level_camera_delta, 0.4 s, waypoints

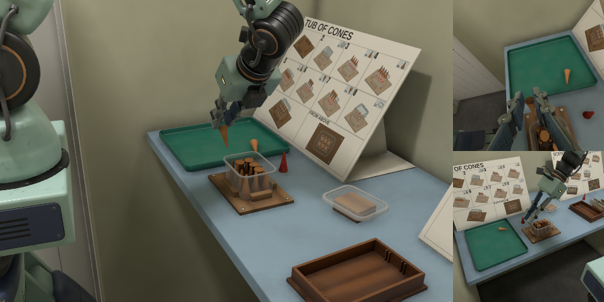R -6 345 905, -29 74 61, 90 0 43, 19. Camera 476, 0 42 91, 100 0 0

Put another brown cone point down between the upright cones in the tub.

R547501423549488527498
